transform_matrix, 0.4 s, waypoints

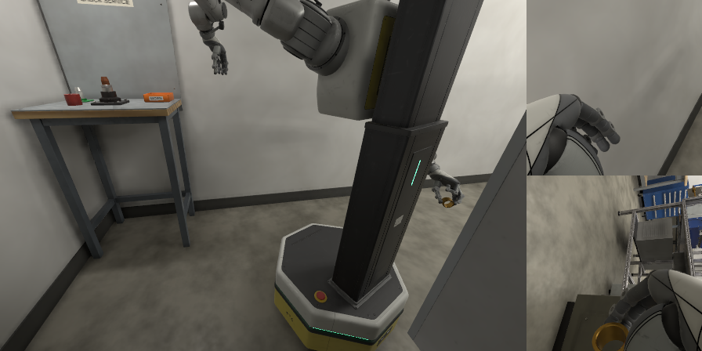R -177 -502 500, -43 56 -71, -79 -62 0, 33, tips 15 27 134, 25 75 135, 6 77 135, -11 47 60. L 656 227 1036, -1 0 -100, -66 75 1, 67, tips 12 -9 134, 25 -92 135, 7 -93 136, -11 -92 132. Base. Camera -391 676 1022, 75 -50 -43, -55 -83 1
right matrix: 0.438 -0.788 -0.432 -0.177 -0.556 -0.615 0.558 -0.502 -0.706 -0.004 -0.708 0.500; gripper: 0.033; thumb: 0.015 0.027 0.134; index: 0.025 0.075 0.135; middle: 0.006 0.077 0.135; ring: -0.011 0.047 0.060
left matrix: -0.750 -0.662 -0.010 0.656 -0.662 0.750 0.000 0.227 0.007 0.006 -1.000 1.036; gripper: 0.067; thumb: 0.012 -0.009 0.134; index: 0.025 -0.092 0.135; middle: 0.007 -0.093 0.136; ring: -0.011 -0.092 0.132
base: 0.000 0.000 0.000

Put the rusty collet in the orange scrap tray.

right matrix: 0.437 -0.788 -0.433 -0.176 -0.556 -0.615 0.558 -0.503 -0.707 -0.003 -0.708 0.507; gripper: 0.019; thumb: 0.015 0.063 0.120; index: 0.023 0.057 0.130; middle: 0.006 0.057 0.128
left matrix: -0.750 -0.662 -0.010 0.656 -0.662 0.750 -0.001 0.227 0.008 0.006 -1.000 1.042
